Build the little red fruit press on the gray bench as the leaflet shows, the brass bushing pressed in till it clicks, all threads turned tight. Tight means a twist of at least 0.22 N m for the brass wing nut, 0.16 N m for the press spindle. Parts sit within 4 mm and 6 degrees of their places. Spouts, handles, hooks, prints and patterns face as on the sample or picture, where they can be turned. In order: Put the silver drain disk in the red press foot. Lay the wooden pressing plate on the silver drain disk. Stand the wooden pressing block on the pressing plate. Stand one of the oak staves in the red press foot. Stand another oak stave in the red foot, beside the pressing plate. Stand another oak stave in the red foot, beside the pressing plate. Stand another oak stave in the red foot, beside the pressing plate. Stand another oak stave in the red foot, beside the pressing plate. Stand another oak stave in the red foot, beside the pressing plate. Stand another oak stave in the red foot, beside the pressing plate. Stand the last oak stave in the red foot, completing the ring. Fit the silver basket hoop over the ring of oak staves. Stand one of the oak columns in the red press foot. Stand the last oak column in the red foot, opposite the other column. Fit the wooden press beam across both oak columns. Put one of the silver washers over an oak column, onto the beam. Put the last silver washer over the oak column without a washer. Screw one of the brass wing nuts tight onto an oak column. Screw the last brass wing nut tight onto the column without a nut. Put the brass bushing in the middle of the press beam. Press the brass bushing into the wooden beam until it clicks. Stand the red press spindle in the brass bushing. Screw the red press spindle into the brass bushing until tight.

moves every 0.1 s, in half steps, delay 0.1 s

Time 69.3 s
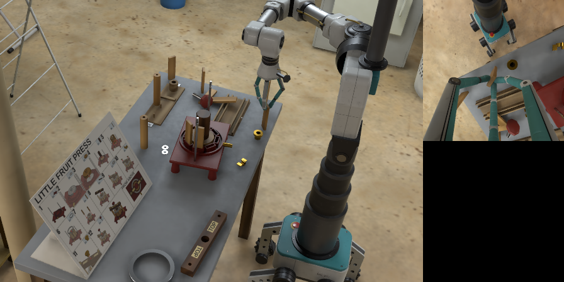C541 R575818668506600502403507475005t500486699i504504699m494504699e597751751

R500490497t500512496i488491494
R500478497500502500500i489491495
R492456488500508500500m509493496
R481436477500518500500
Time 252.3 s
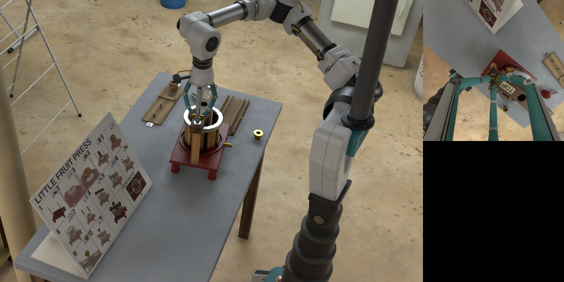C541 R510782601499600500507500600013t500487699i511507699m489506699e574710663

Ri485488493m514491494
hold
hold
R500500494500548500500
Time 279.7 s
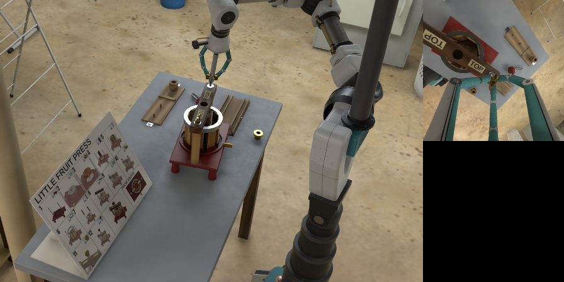C541 R521777652494598518510483598013t500487699i510506699m488507700e604710679

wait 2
R500500497501502501500
R497504497501506501500
R497508497501508501500
R497510497500508500500
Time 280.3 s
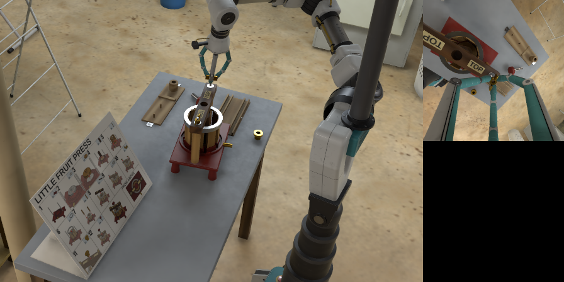C541 R521778652494598518513482598013t500487699i510506699m488507700e604710679

R500510497
R500512497
R500512497
R500512497
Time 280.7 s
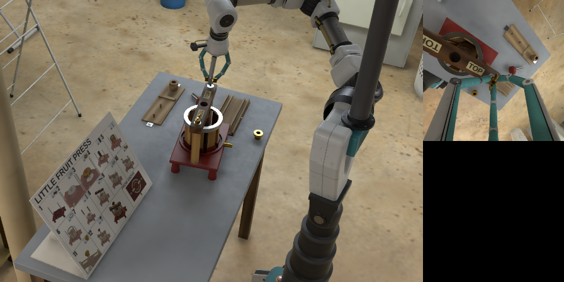C541 R521780653495598518515483597013t500487699i510506699m488507700e603711679

R502512496
R502512496
hold
R500498497
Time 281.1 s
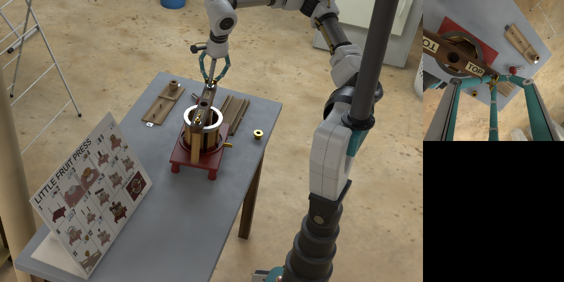C541 R521782653494598518515483597013t500488699i511506699m489507700e603712680

hold
hold
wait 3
R499498496500508500500
R497498494500548500500
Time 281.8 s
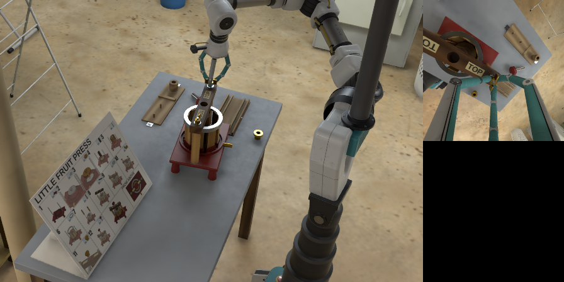C541 R521782653495598518516483597013t500488699i511506699m489507700e603712680

R496498496500594500500
R494498497500630500500e457490480
R493498498501638501500t499509497i490494496m511489495
R496498498501606501500t500503499i497498499m503496499
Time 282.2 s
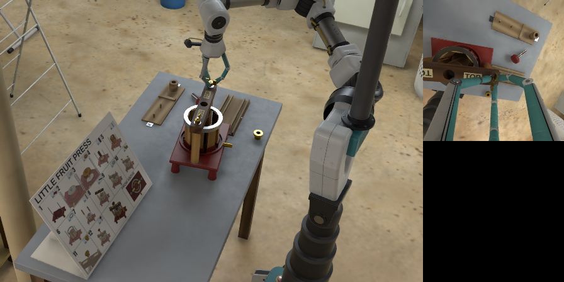C541 R521782653506598517569483571013t500488699i512505700m490509700e597710677

R497498497501564501500t500499500i500501500m499500500
R500498497501524501500t500498500i501501500m498500500
R501498499499504501500t500498500i501501500m498500500
R508498503483496511500t500498500i502501500m497499500
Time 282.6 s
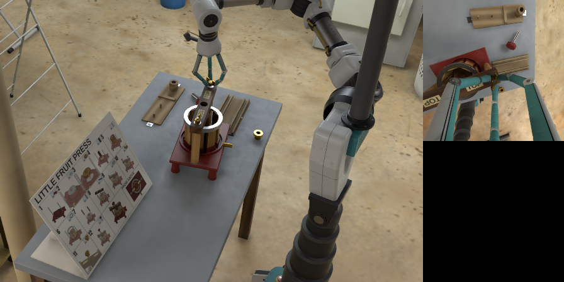C541 R521782653510598515585484550017t500485699i513507700m489511700e595710676

R514498509468496521500t500495500i505503500m494501500
R518498516469498520500t500489500i509506499m487503499
R518498519t500485500i512508499m482506499
R512498525493498504500i509506500m489504500
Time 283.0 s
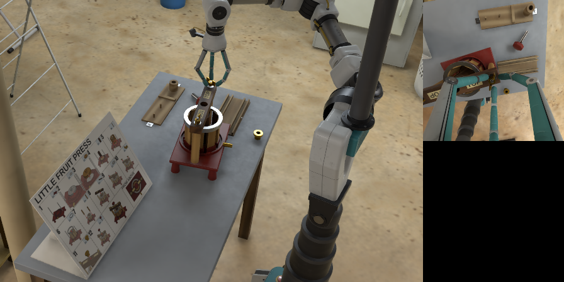C541 R522782654500600501585499553039t500474699i522512699m477514699e606716682

R510498532499494501500m496502500e528506510
R513498535500494500500
R520498533500494500500m501500500
R527498524500494500500
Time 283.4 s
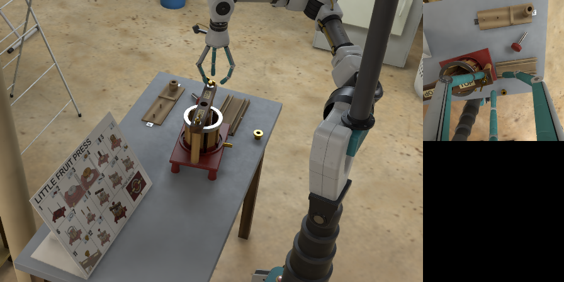C541 R524782660500600500583500555052t500466700i527515700m472516699e610716683

R532498517500494500500t500503500
R537498504500492500500t500504500
R539498492501492499500t500506499
R533498480501492499500
